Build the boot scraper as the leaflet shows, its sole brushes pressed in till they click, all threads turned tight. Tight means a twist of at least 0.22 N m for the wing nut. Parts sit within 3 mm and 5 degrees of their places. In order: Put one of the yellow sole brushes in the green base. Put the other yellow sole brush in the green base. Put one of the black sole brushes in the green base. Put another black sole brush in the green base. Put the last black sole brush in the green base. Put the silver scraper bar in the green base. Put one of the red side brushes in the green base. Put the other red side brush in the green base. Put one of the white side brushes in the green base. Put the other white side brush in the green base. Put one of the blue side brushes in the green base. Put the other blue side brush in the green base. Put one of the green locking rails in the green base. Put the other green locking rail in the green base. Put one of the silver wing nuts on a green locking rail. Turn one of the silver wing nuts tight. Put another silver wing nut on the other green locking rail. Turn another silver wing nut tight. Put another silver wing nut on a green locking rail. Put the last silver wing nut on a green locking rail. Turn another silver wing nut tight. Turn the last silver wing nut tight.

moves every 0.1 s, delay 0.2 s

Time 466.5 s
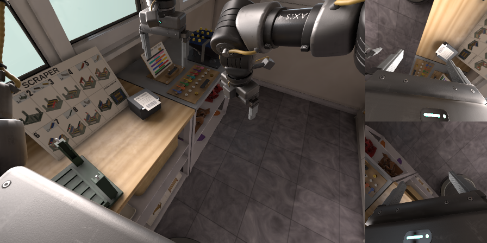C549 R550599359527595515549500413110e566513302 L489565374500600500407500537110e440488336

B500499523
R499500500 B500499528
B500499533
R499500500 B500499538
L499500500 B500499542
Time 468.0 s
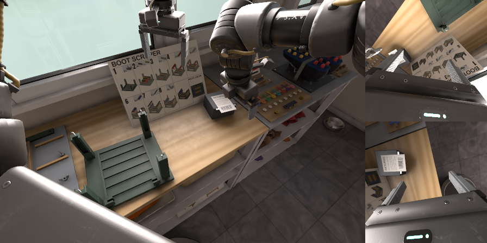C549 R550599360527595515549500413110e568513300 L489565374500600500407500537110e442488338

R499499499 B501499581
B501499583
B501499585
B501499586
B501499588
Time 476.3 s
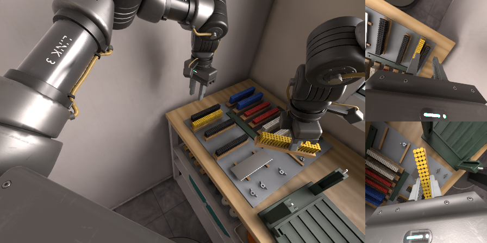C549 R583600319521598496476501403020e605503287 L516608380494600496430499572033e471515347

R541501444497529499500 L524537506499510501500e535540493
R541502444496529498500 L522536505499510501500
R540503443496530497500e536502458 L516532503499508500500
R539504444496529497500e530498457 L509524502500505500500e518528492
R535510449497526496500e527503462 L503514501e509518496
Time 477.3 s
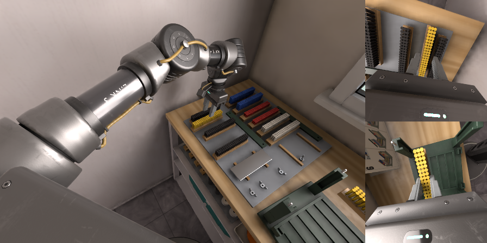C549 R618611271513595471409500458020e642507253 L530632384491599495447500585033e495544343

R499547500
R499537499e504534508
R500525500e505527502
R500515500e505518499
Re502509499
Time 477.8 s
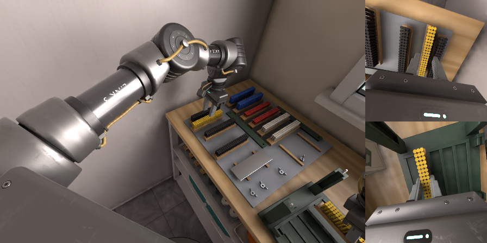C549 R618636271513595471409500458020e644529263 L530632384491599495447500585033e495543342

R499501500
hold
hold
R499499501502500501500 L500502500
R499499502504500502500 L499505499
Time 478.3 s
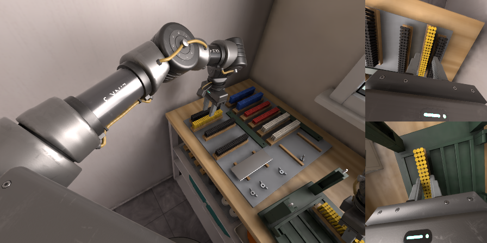C549 R618639271513595471409500457020e645534262 L530632384491599495447500585033e495543342

R499500502504500501500 L499509498
R500502500502500501500 L499512498
R500504500 L498519498
R500505500 L498523499500499499500
R500504499 L498523499
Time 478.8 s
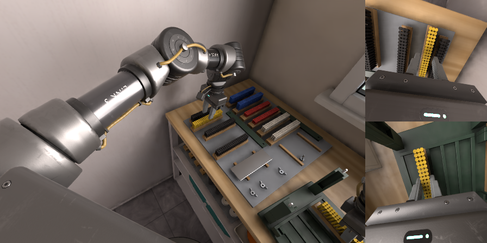C549 R618639271511596475410500457020e647534260 L529636383491599495447500585033e495545342

R500502498 L498517499500500500500
R500502498498500499500 L498510499
R500502499497500498500
R499503501497500498500
R499503501 L500500500
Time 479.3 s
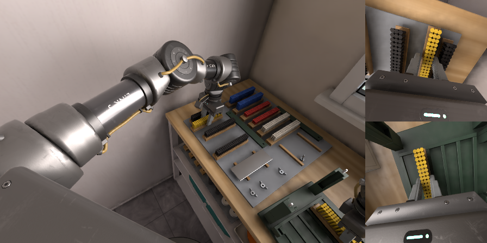C549 R618641271512596474410500457020e647536260 L528645383491599494446500584033e494552342

R500502501
hold
hold
L500500500500500500467
hold
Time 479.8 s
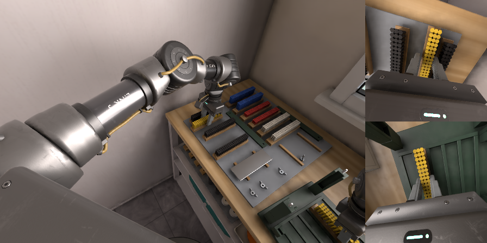C549 R618642271513595472410500457020e645537263 L528645382491599494446500584033e494552342

hold
hold
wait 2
R500501500
R500503500
R500506500
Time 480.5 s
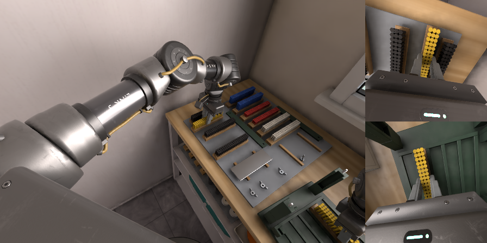C549 R618642271513595472410500457020e645537263 L528645382491599494446500584020e495552342

R500508500
R500509500
R500509500
R500507500
R500503500
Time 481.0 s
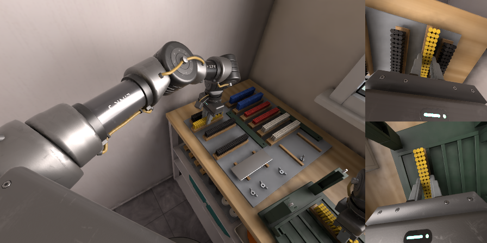C549 R618643272514595472410500457020e646538264 L529645383491599494446500584020e495553343

R500500500
R500497500
R500496500
hold
hold
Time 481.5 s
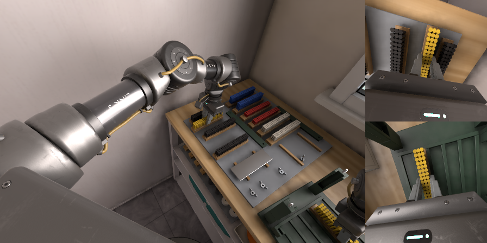C549 R618643271514595472410500457020e645538263 L528645382491599494446500584020e494552342

R500496500500500500510
R500496500500500500508
hold
hold
hold
hold
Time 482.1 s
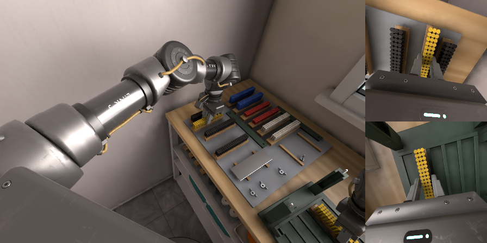C549 R618642271514595472410500457028e645537263 L528645382491599494446500584020e495552342

hold
hold
R500492500 L499496500
R500483500e500485497 L500491500
R499469500e500474493 L500482500
R499457499e500467488 L499475499
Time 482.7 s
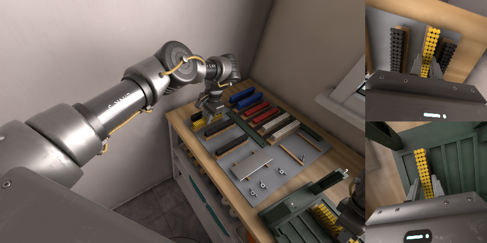C549 R618641271513595472410500457028e645536262 L528645382491599494446500584020e494552342

R499450499e500463484 L497467499
R500448500e499463483 L495463497
R499448500e494457484 L490463495
R496450504500498501511e488455487 L486463493
R484465519500489503500e481466506 L480463491
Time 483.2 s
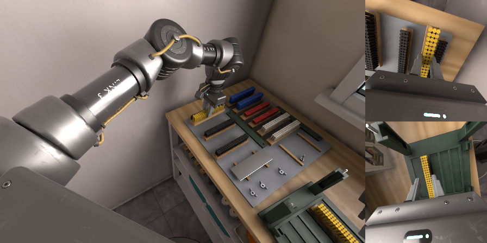C549 R618619271513595472410500457028e645520256 L528631382491599495446500584020e490541345

R470481537501479506500e475481526 L476462489
R461494549501472508500e470491539 L474463488
R458499554502469508500e468496542 L474464488e466462500
R457502554503467508500e465499542 L474463487e468461497
R457504553503468507500 L473462485e468465495
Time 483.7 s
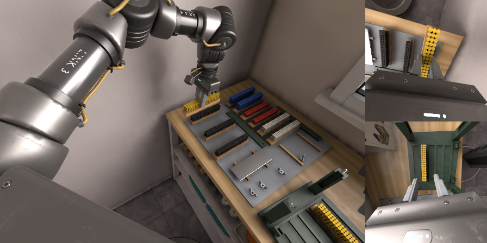C549 R607603284513596477424495435039e635505262 L517611377492600495446500584020e473523349

R457509553503468506500 L473462485e469464491
R457514553504468505500 L473463487e471466489
R459521551504469505500 L476467489e475473490
R460527551504470504500 L480472490e478480492
R462529550504471503500 L487481493e486487494
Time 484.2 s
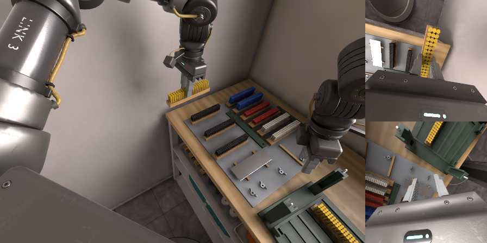C549 R585607312512599488473492404039e615506283 L504592370492600495446500584020e457504346

R462530549504470502500 L493488496
R462530549504470501500 L497495498
R463530547504472501500
R469529540504477500500e464531518
R478527529503483500500e476533513
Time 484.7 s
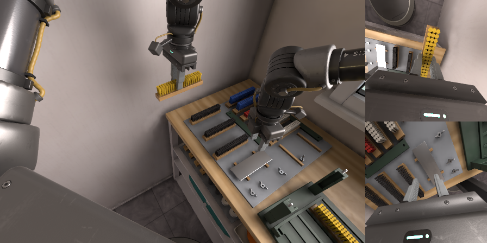C549 R564622338510599499528496404039e592519300 L497583367491599494446500584020e449498343

R489518516502490500500e489523507
hold
R502501500 L500499499
hold
hold
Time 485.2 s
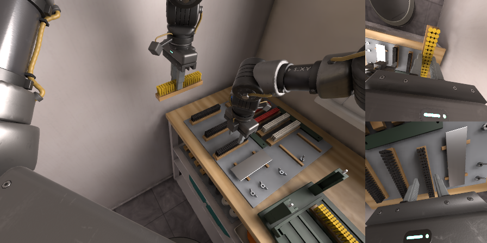C549 R553632351509599505552499415039e580531305 L497583367491599494446500584020e449498343

hold
R501503500
R501508500e503511501
R502517500e505521502
R503523501
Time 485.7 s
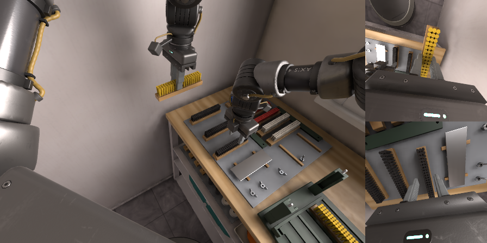C549 R554633350509599505552500415039e581531305 L497583367491599494446500584020e449498343

R503526501
R502525501
R501515500
R500505500
hold
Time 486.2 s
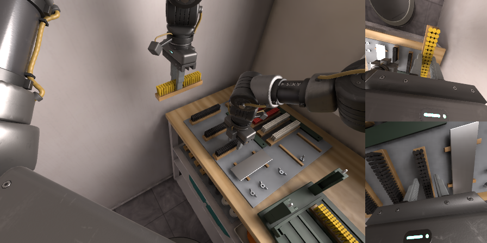C549 R555644351509599505552499414039e581542307 L497583367491599494446500584020e449498343

R500500500500500500461
hold
hold
hold
hold
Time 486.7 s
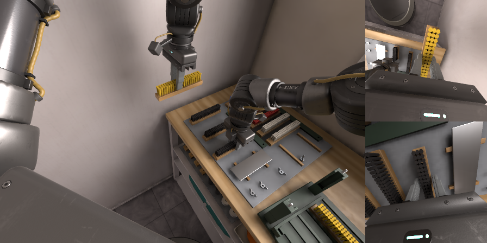C549 R555646351509599505552500414025e581543307 L497583367491599494446500584020e449498343

hold
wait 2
R500492500 L503503497500502500500
R500482499 L506507493500505500500
R502468497500502500500 L512513486500510500500
R504458494500504500500 L517518480500514499500
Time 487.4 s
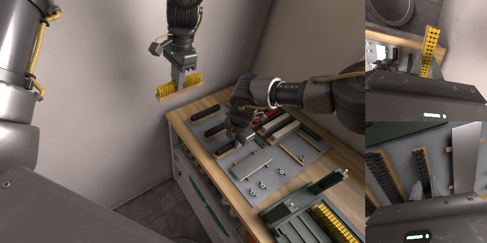C549 R555644351509599505552500415020e581542307 L498584366491599494448500585020e449498343

R511454485500509501500 L521524475500518499500
R518457475500516502500e533466485 L524527472500521499500
R526461465500523502500 L526529470500522500500
R532463457499527502500 L526528470500522500500e529510500
R534464454499529502500 L526529470500522500500e531511498
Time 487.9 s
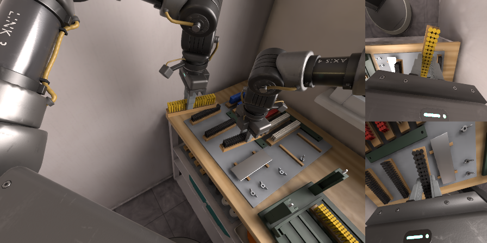C549 R560622344508600505536501407020e591527302 L508596354491600497476500597020e457502345

R534465453499530501500e542468466 L525528471500522500500
R534466452498531501500e537466463 L522526473500520500500
R533467452498531501500e536470460 L518521478500517500500
R536477449498533500500e536475457 L513516484500512500500
R538489447498535500500e538485455 L509510490500507500500
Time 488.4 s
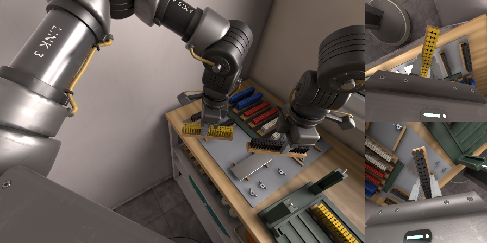C549 R578604320507600500484501401020e614512286 L520611340490599501515500599020e473509344

R540497445498536500500e540495453 L504504495
R539500445498536500500e540502451 L501500499500501500500
R540501444498536499500e539506448 L499499500
R537505446498534498500e535510449
R530519458498527498500e527518464
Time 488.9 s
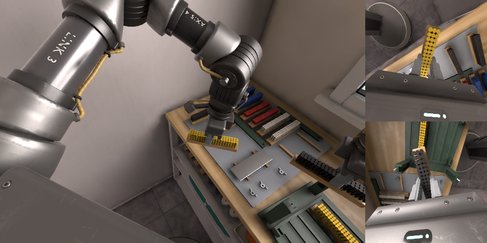C549 R598599292505600494429499430020e634505262 L524614336490599502524500597020e479512343

R519535473498518499500e519527485
R510546487499509500500e511532503
R503548497e506534513
R500539500e505533512
R499526499e503524508
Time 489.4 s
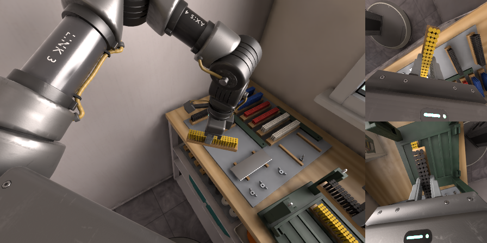C549 R609615277504599490409500459020e647516248 L524614336490599502524500597020e479512343

R499512499e500512504 L500499499
R499503499500500500500e499504502
hold
R500499500
B500500499
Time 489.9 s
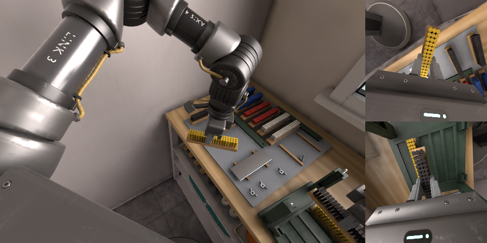C549 R609624277504599490409500459020e649526252 L524614336490599502524500597020e479512343

B500500493
B500500481
B500500466
L502500499 B500500453
R501500498 B500500442
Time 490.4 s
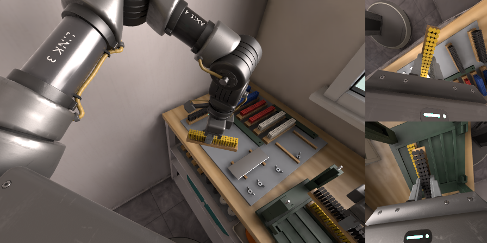C549 R610624277504599490409500459020e649526253 L524614336490599502524500597020e478511342

B500500435
L500499499 B500500429
R500499499 B500500425
L500499499 B500500426
B500500428
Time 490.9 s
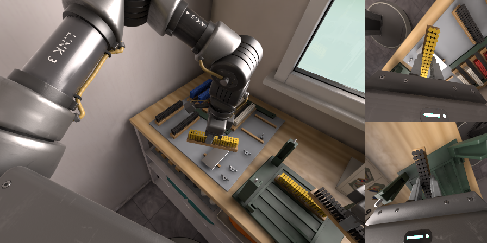C549 R609624276504599490409500459020e648526256 L524614336490599502524500597020e476512342

B500500432
B500500440
B500500450
R499499501 B500500462
L498500501 B500500475
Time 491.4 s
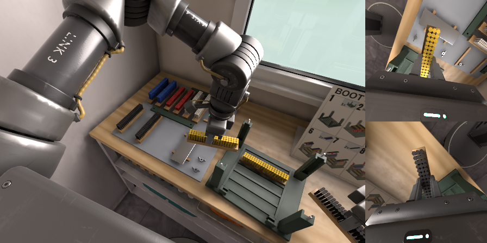C549 R609624276504599490409499459020e648526254 L524614336490599502524500597020e477512342

R498500502 B500500489
L498500501
hold
hold
hold
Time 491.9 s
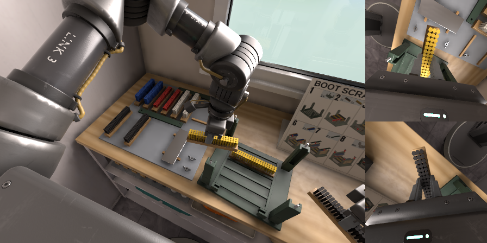C549 R609624277504599490409500459020e649526252 L524614336490599502524500597020e479512343

hold
L500484499
L502469498500501500500
R499499500 L511464493500503500500
L523469484500506500500
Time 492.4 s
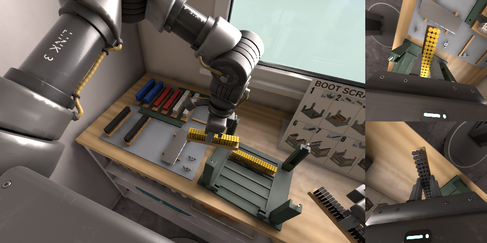C549 R609624277504599490409500459020e649526252 L524610336490599502524500597020e478510342

L537482476500510500500e532487476
L548493470500513500500
L550499468500513500500
L546502469500513500500
L537513475500511499500
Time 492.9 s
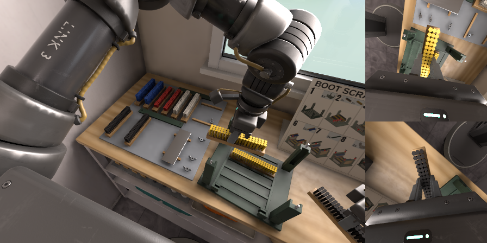C549 R609624277504599490409500459020e649526252 L541599325490599504539500592020e489502332

L526527482500507499500
L513544492500503499500e523530496
L504556498e517538504
L500557501e511549512
L499551500e506554515
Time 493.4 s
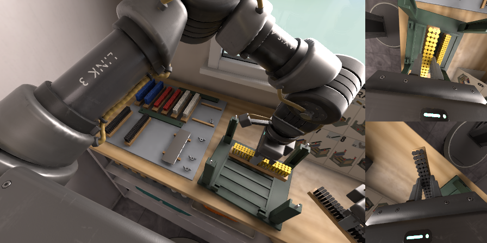C549 R609624277504599490409500459020e649526252 L555613316491599505551500586020e507511323

L499542500e505546510
L499533500
L500522500501501500500
L500514499e502513500
Le500508501
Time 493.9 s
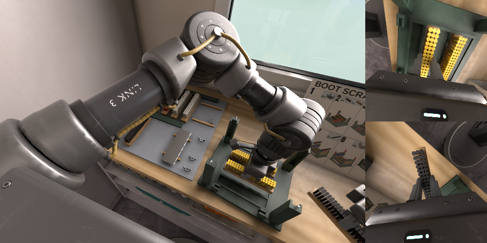C549 R609625277504599490409500459020e649526252 L555637316491599505551500586020e511534328

hold
hold
hold
L500501500499500498500
L501503500498499497500
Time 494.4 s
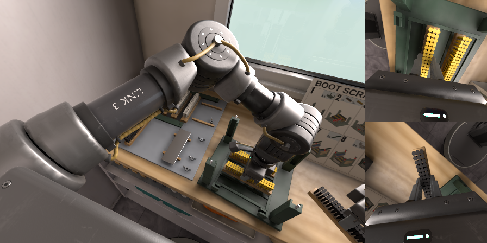C549 R609624277504599490409500459020e649526252 L555639316491599506552500585020e512537328

L500504500498499497500
L500504500499500498500
L500504500
L500504500
L499503500
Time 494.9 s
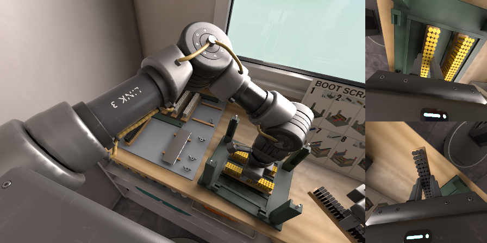C549 R609624277504599490409500459020e649526252 L556640316495600503551500586020e510539330

L498502501
L498502501501500502500
L499503500502500503500
L500503499502500503500
L501503499
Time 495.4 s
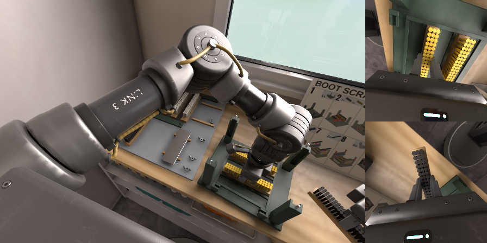C549 R609624277504599490409500459020e649526252 L555642316493600504552500586020e510540330

hold
hold
hold
hold
L500503500
